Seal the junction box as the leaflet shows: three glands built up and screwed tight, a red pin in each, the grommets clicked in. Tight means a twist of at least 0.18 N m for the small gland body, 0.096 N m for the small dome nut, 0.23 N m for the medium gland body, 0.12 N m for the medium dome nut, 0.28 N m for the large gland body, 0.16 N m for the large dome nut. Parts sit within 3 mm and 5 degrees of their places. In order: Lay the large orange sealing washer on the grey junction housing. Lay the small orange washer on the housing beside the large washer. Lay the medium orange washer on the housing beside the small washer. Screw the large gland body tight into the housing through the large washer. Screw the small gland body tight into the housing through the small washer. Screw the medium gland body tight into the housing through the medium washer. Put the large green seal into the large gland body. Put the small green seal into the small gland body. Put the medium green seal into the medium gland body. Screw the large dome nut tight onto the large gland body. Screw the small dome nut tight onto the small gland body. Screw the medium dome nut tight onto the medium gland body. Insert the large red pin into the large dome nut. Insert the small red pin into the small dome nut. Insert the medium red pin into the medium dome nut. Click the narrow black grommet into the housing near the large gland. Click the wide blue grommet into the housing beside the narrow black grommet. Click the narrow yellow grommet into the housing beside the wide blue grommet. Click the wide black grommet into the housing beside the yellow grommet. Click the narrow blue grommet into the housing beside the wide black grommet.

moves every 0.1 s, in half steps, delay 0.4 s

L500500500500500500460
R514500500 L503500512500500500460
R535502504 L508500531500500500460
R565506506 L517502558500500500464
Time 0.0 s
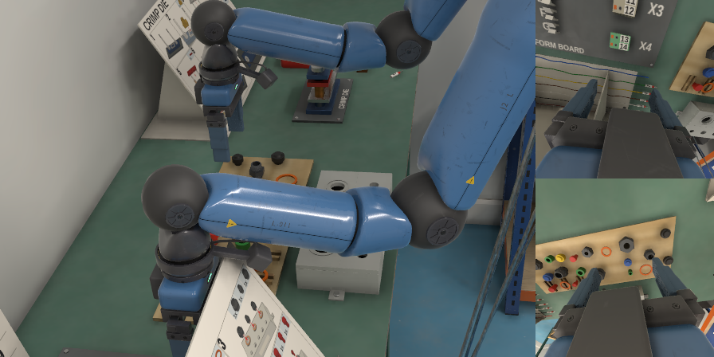C534 R465688558500600500520500598094e543646563 L461688435500600500520500598094e535653453

R598508511 L524504588
R620514512 L529508609
R630520513 L530508619
R634522512 L531508623
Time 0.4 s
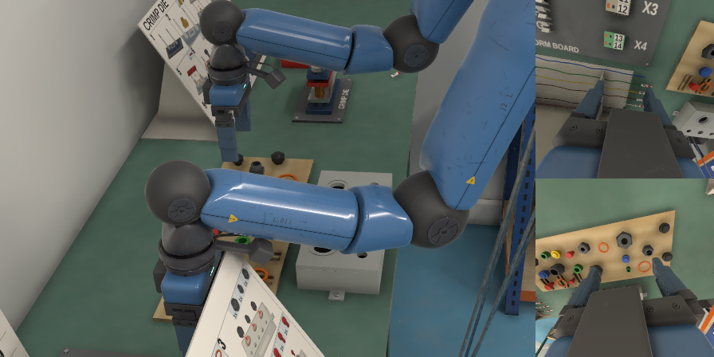C534 R473689559500600500520500598094e550650564 L462689442500600500520500598057e538654455

R634520512 L531508623
R630514513 L531504625
R624504512 L531500625
R604498508 L528500620
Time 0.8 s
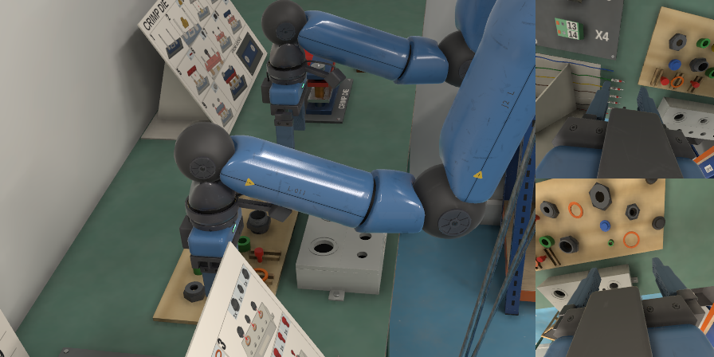C534 R501693562499600500520500598094e577659566 L469690468500600499520501598050e545657463

R573498506 L527500614
R541500503 L521502594
R514502502 L514504567
L506502538
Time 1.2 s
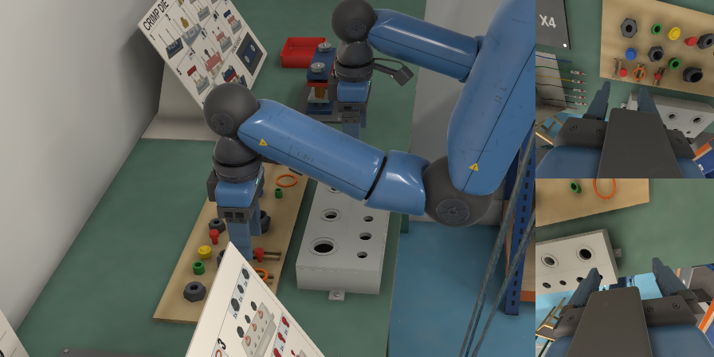C534 R527694564499600500520500598094e603660567 L476691495500600499520501598050e547657470

L502500514
hold
hold
R502498500
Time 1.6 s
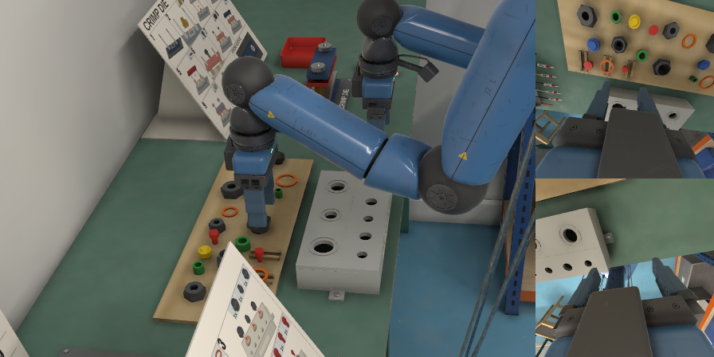C534 R533694565500600500520500598094e609659567 L480692511500600499520501598050e547656474

B500496500
R500500500 B501484500
B501471500
B501462499
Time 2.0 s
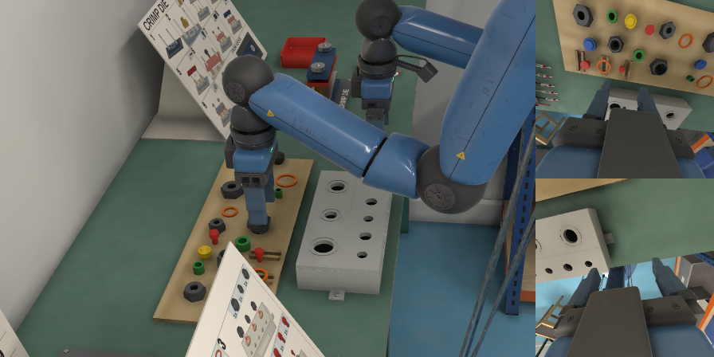C534 R533694565500600500520500598094e609659567 L480691511500600500520500598050e547656474

B502458499
B502460500
B501469500
B501483500
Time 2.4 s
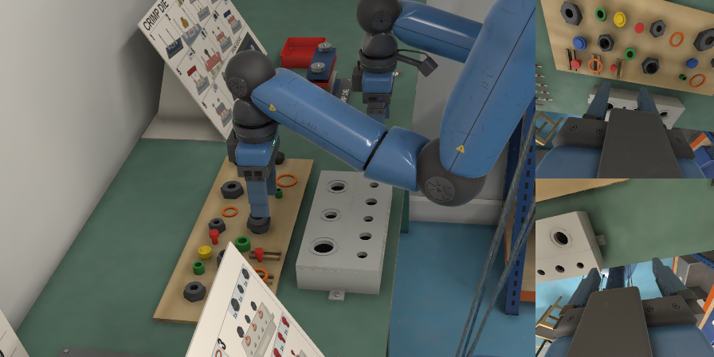C534 R534694575500600501521499598094e611659578 L481692521500600501520499598050e549656485

hold
hold
B499500500
B500497499
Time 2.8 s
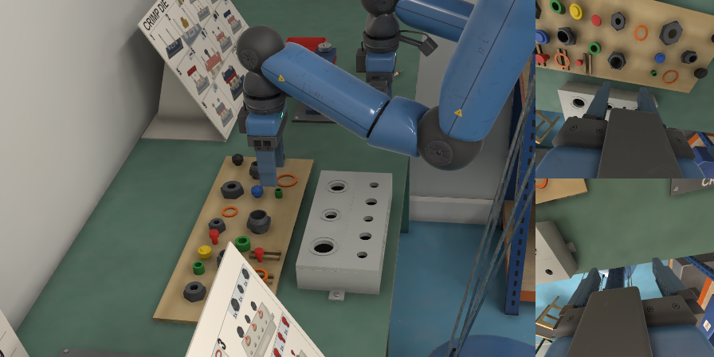C534 R537694591500600499521501598094e613659592 L484691538500600499521501598050e551656499

B500495499
L501498510 B500495500
B500494500
B501494500
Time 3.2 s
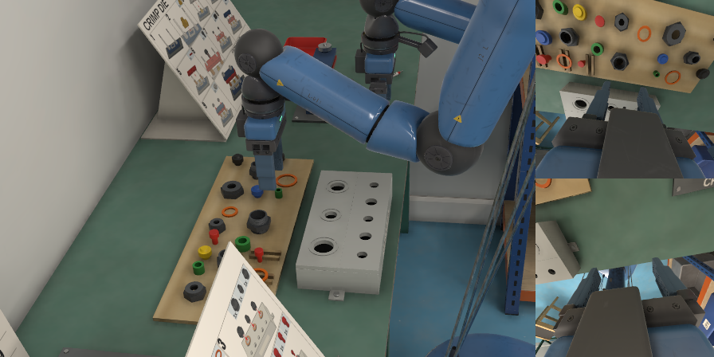C534 R537694588500600501521499598094e613659592 L484692535500600501521499598050e551656499

B500494500
B500493500
B500492500
B501491500
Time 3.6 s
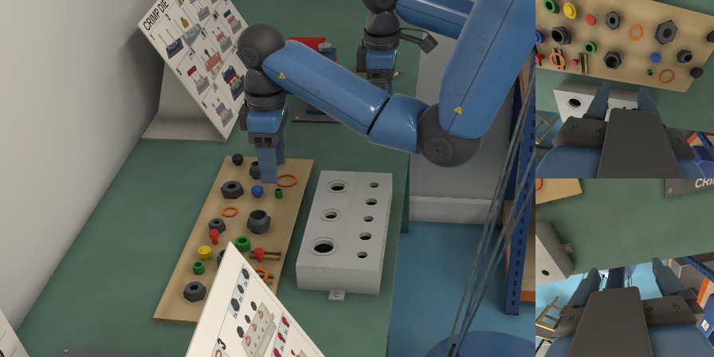C534 R538694593500600500521500598094e614659595 L484691539500600500521500598050e551656502

B501491500
B500490500
B500490500
B501490500
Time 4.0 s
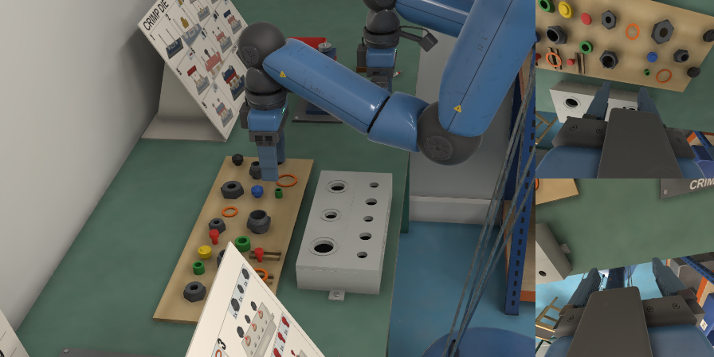C534 R538694596500600500521500598094e614659598 L485691542500600500521500598050e552656505

B501490500
B500490500
B500490500
B500489499
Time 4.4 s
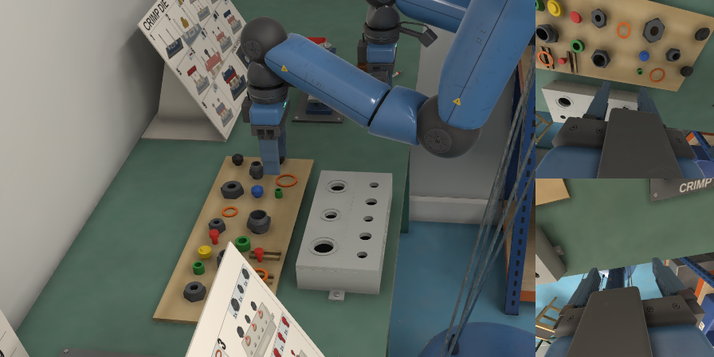C534 R539694600500600500521500598094e615659602 L485691546500600500521500598050e552656510

B500489499
B501490500
B501491500
B500491500
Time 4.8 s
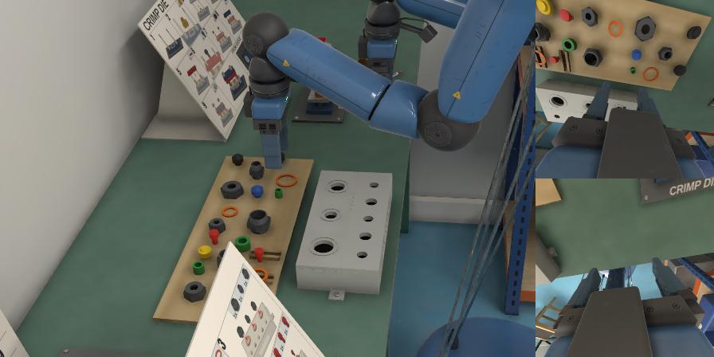C534 R540694605500600500521500598094e616659607 L486691551500600500521500598050e553656514

B500491500
B501491500
B500492500
B500493500
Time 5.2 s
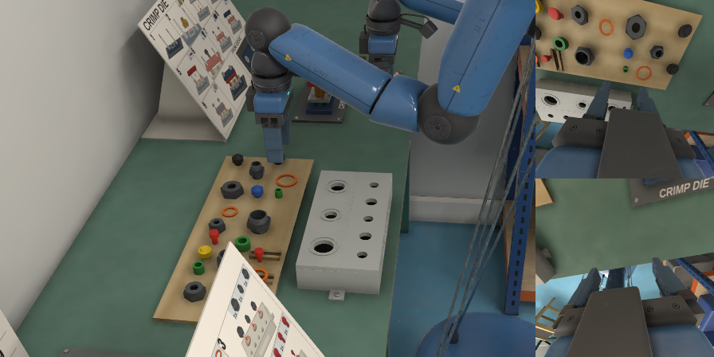C534 R540694609500600500521500598094e617659611 L487692556500600500521500598050e554656519

B500493500
B501494500
B500495500
B500496500
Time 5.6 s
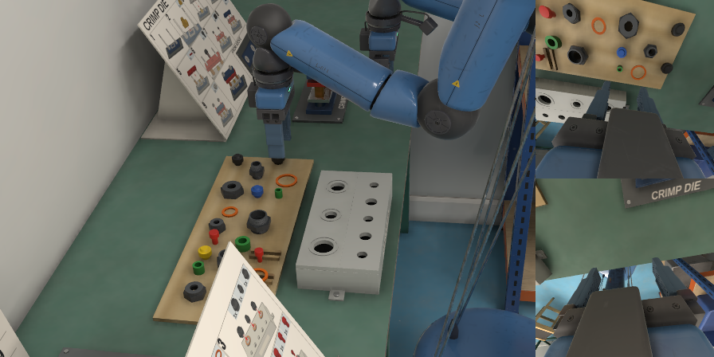C534 R541694613500600500521500598094e617659615 L488691559500600500521500598050e555656522

B500497500
B500498500
hold
hold
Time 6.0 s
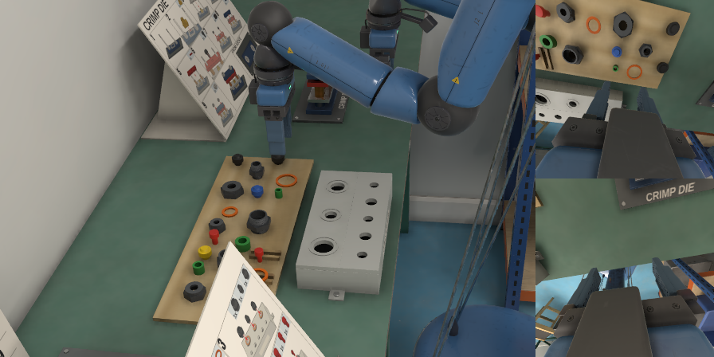C534 R541694615500600500521500598094e618659617 L488692561500600500521500598050e555656525

hold
hold
hold
hold
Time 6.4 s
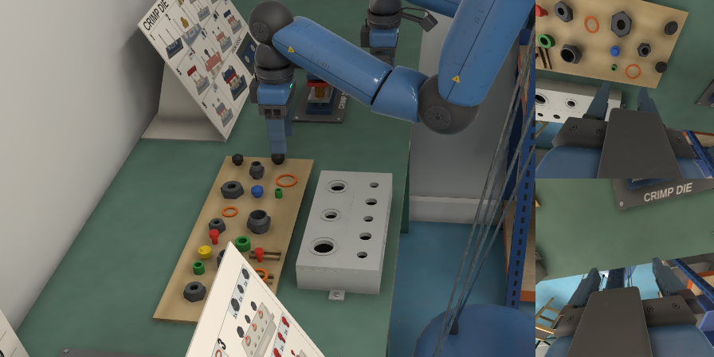C534 R542694616500600500521500598094e618659618 L488691562500600500521500598050e555656525

hold
hold
hold
hold
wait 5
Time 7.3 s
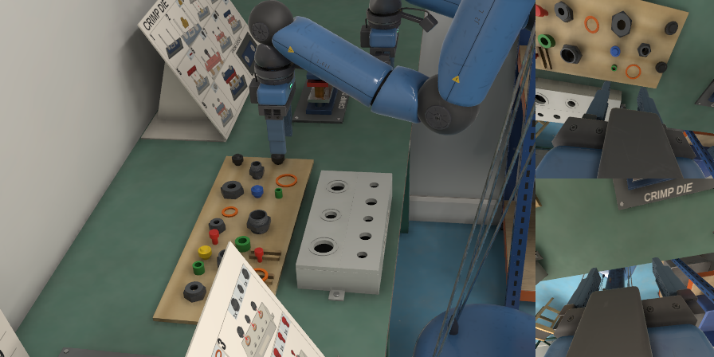C534 R542694615500600500521500598094e618659618 L488691562500600500521500598050e555656525

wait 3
R500496500 L500496500
R500484500e500484500 L500484500e500484500
R500470500e500468500 L500470500e500468500
R500464500e502462500 L500464500e500462500
R502472500e502470500 L502472500e502470500
R502486500e502484500 L502486500e502484500
hold
hold
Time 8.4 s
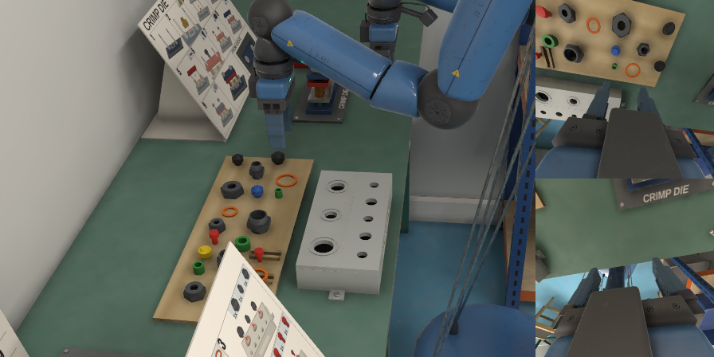C534 R541689616500600500521500598094e618654618 L488687562500600500521500598050e555651525

L498514504500506500500
L499534510500512500500
L502560518500520500500
L505576522500526500500
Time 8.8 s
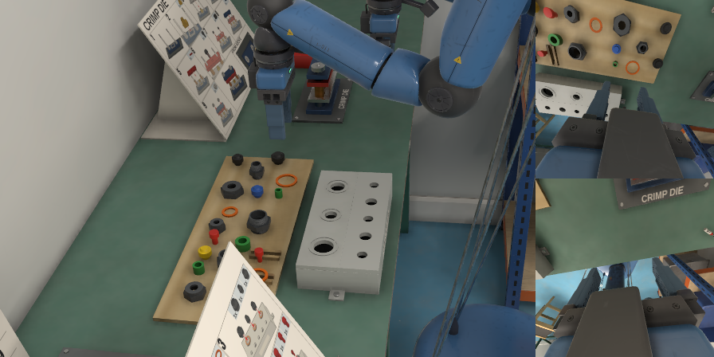C534 R542687616500600500521500598094e618652618 L488684562500600500521500598050e555649525

L504570520500526500500
L502554514502524502500
L501538508502520502500
L500524504500512500500
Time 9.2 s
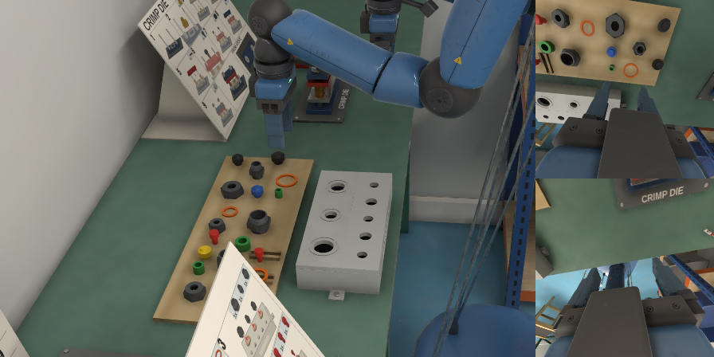C534 R542686615500600500521500598094e618652618 L488694565500600500532500595050e556649525

L500512502500506500500
L500506500
L502504500
hold
